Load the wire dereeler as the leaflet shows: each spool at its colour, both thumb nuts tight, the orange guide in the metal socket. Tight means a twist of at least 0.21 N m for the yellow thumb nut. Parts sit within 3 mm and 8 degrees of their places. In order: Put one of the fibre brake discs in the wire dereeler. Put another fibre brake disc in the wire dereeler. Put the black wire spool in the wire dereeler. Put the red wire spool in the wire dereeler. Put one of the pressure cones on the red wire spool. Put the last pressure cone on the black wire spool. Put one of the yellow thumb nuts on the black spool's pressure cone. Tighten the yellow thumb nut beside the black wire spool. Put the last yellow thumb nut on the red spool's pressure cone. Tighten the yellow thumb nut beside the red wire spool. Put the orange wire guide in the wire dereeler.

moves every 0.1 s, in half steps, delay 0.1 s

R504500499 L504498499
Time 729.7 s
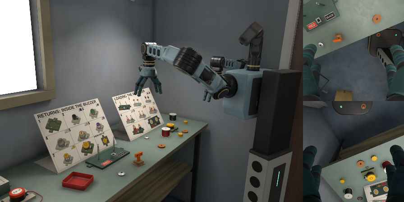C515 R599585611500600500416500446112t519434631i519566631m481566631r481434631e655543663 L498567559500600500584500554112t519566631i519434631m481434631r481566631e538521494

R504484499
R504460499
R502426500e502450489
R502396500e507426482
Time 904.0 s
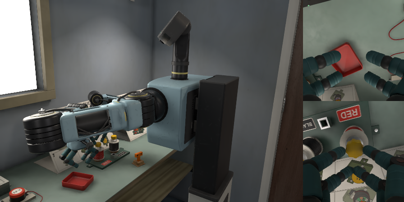C515 R435625538499600500432500427025t517480630i519521631m481506626r481492626e506587565 L433624466500600500429500430032t519524609i519476609m481476610r481524609e437558391

R628474487500412498500t501500501i500499500m500511503r500491503e566484587
R642496487502398498500t501499501m500512504r500489504e575460602
R650510485499390496500i500501500m500509503e580450599
R654520484499384494500r500494502e583462582
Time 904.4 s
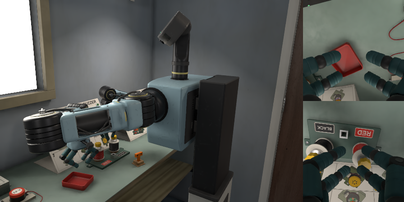C515 R453621536498600501471500404024t518480630i519520631m481516629r481484629e517583580 L433624466500600500429500430032t519524609i519476609m481476610r481524609e437558391

R654524484499384494500m500503501e586478565
R646528486499386494500
R636532486499392494500
R610538489499404496500m500501500
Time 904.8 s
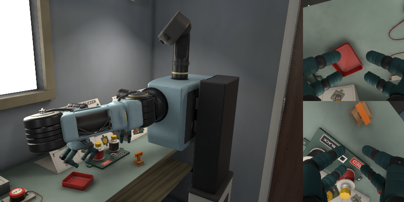C515 R475624534498600501531501405025t518480631i519521631m481520631r481480631e531580589 L433624466500600500429500430032t519524609i519476609m481476610r481524609e437558391

R582540490499420496500
R550532494499446496500
R526520497500470498500
hold
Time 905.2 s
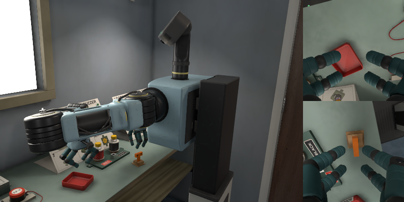C515 R488630533500600500566500425025t518480631i519521631m481521631r481480631e537581591 L433624467500600500429500430032t519524609i519476609m481476610r481524609e437558391

hold
hold
hold
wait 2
R500500498
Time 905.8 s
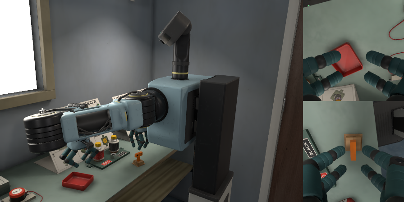C515 R488631533500600500568500427025t518480631i519521631m481521631r481480631e537581591 L433624467500600500429500430032t519524609i519476609m481476610r481524609e437558391

hold
hold
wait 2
R502512500
R502528500
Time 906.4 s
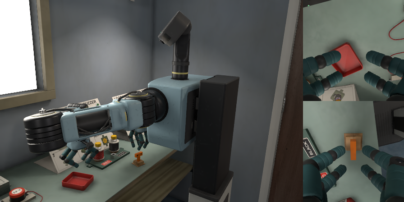C515 R488631533500600500568500427025t518480631i519521631m481521631r481480631e537581591 L433624466500600500429500430032t519524609i519476609m481476610r481524609e437558391

R502546500
R502554500
R502550502
R504542499
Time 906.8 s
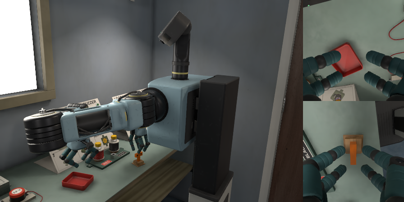C515 R488637533500600500568500427025t518480631i519521631m481521631r481480631e538584590 L433624466500600500429500430032t519524609i519476609m481476610r481524609e437558391

hold
R502514500
hold
hold
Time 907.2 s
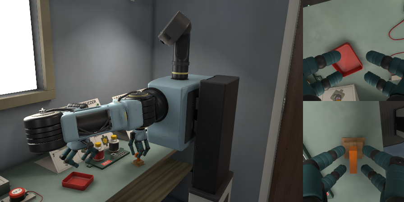C515 R488642533500600500568500427025t518480631i519521631m481521631r481480631e539585590 L433624466500600500429500430032t519524609i519476609m481476610r481524609e437558391

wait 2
Rt500504500i500496500m500496500r500504500
hold
Rm500496500
Rt500504500i500496500m500496500r500504500
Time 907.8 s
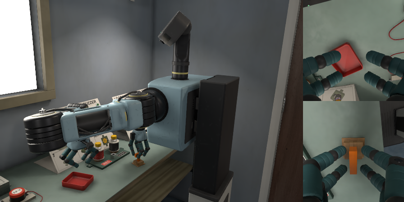C515 R488642533500600500568500427019t518483631i519518631m481518631r481482631e539585590 L433624466500600500429500430032t519524609i519476609m481476610r481524609e437558391

Rt500504500i500496500m500496500r500504500
Ri500496500m500496500r500504500
Rt500504500i500496500m500496500r500504500
Rt500504500i500496500m500496500r500504500
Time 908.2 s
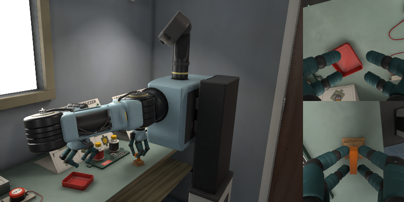C515 R488642533500600500568500427011t518487631i519514631m481514631r481486631e539585590 L433624467500600500429500430032t519524609i519476609m481476610r481524609e437558391

Rt500502500i500498500m500498500r500502500
Rt500503498i500493497m500493497r500506497
Rt500507496i500486494m500486494r500513494
Rt500511495i500481491m500481491r500519491
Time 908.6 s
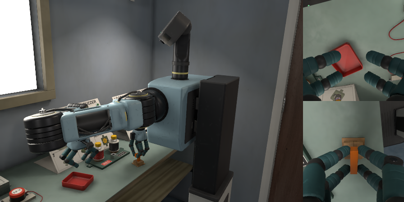C515 R488642533500600500568500427009t518488631i519513631m481512631r481488631e539585590 L433624466500600500429500430032t519524609i519476609m481476610r481524609e437558391

R502490500r500518492
R502472500i500483492r500517492
R489454504500496500500
R465442509500492500500
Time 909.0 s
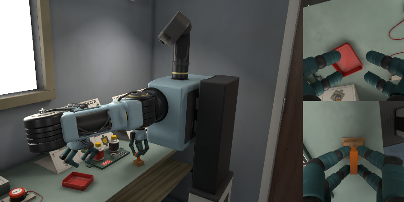C515 R488640533500600500568500427007t518489630i519512630m481512631r481489630e538584590 L433624467500600500429500430032t519524609i519476609m481476610r481524609e437558391

R430444518500486500500
R397454524500480500500
R375468530500476500500
R368476532500474500500
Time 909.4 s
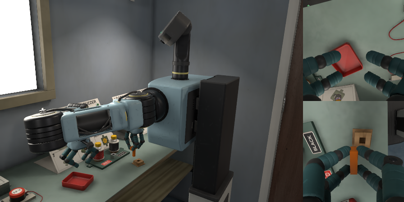C515 R477632535500600500574500432007t518489630i519512630m481512631r481489630e530581588 L433624467500600500429499430032t519524609i519476609m481476610r481524609e437558391

R377486530500474502500
R397494526500474502500
R426500518501480504500
hold
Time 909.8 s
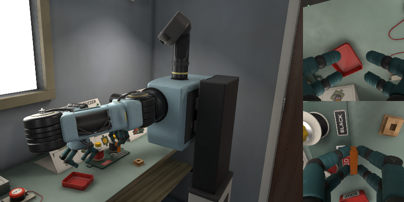C515 R460630539501600500581499442007t518489630i519512630m481512631r481489630e521579585 L433624466500600500429500430032t519524609i519476609m481476610r481524609e437558391

R483502505
R496500503500498502500
hold
hold
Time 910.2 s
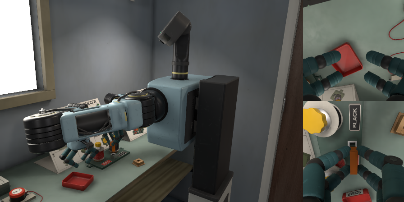C515 R455630541500600500584500446007t518489630i519512630m481512631r481489630e518578583 L433624466500600500429500430032t519524609i519476609m481476610r481524609e437558391

R502500500
R502506500
R502516502
R503524504
R503528504
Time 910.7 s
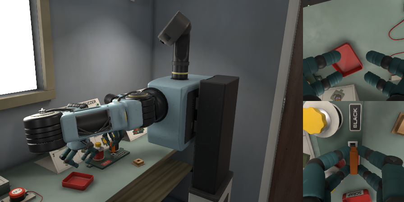C515 R454632541500600500584500446007t518489630i519512630m481512631r481489630e518579583 L433624466500600500429500430032t519524609i519476609m481476610r481524609e437558391

R502528502
R502528502
R502528500
R502530500
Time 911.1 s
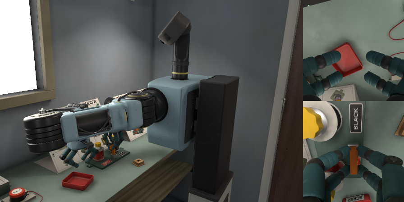C515 R454637541500600500584500446007t518489630i519512630m481512631r481489630e519580582 L433624466500600500429500430032t519524609i519476609m481476610r481524609e437558391

R502526500
R502518502
hold
hold
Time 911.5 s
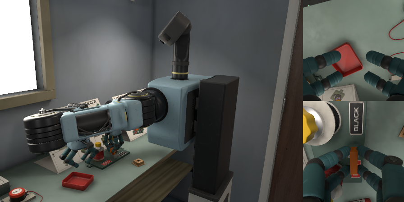C515 R454640541500600500584500446007t518489630i519512630m481512630r481489630e519581582 L433624466500600500429500430032t519524609i519476609m481476610r481524609e437558391

hold
Rt500507497i500487494m500486494r500513494
R502498500t500502499i500496498m500495498r500504498
Rt500499500i500501500m500501500r500499500
R502492500
R504476499t500498500i500503500m500503500r500498500
R506458499t500495500i500505500m500505500r500495500
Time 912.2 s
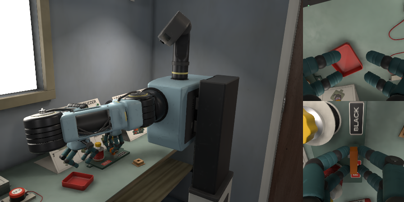C515 R454639541500600500584500446011t518487630i519514631m481514631r481487631e519581582 L433624466500600500429500430032t519524609i519476609m481476610r481524609e437558391

R520436490t500480500i500519500m500519500r500481500
R537422479t500476500i500523500m500524500r500476500
R557414467t500481500i500519500m500520500
R571414458t500491500m500511500r500489500
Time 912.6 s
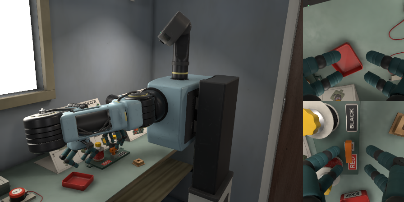C515 R458629539500600500584500446052t518465630i519534631m481534631r481467631e520578584 L433624466500600500429500430032t519524609i519476609m481476610r481524609e437558391

R577418455
R575426457e505472513
R564438463500498498500r500499500e503468514
R553452469e498460513
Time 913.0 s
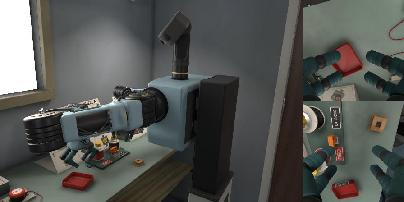C515 R469617532499600500584501446059t518463631i519538631m481538631r481463631e522574587 L433624466500600500429500430032t519524609i519476609m481476610r481524609e437558391

R535470481e498468509
R520484490
hold
hold
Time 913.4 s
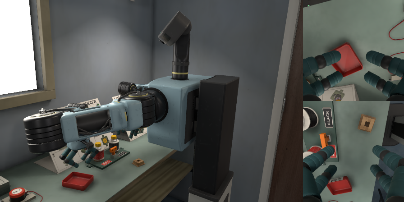C515 R473613530500600500585500447059t518463631i519538631m481538631r481462631e521570588 L433624466500600500429500430032t519524609i519476609m481476610r481524609e437558391

R504498499
hold
hold
hold
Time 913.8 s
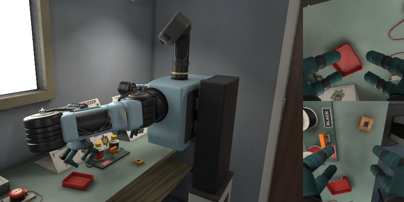C515 R473613530500600500585500447059t518463631i519538631m481538631r481462631e521570588 L433624466500600500429500430032t519524609i519476609m481476610r481524609e437558391

hold
hold
hold
hold
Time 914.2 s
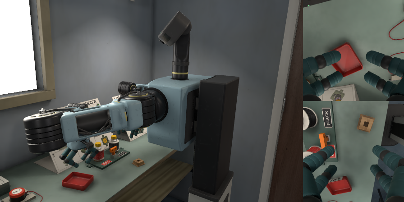C515 R473613530500600500585500447059t518463631i519538631m481538631r481462631e521570588 L433624466500600500429500430032t519524609i519476609m481476610r481524609e437558391

done
